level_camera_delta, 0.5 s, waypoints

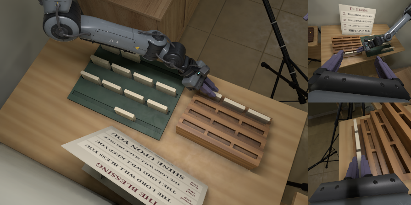R 158 917 376, 66 65 -37, -48 -1 -88, 13. L 327 591 487, -62 63 -48, -65 -5 76, 94. Base. Camera 998, -6 94 35, 100 6 0

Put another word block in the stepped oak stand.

R500506500500500500519 L500500500 B500500500
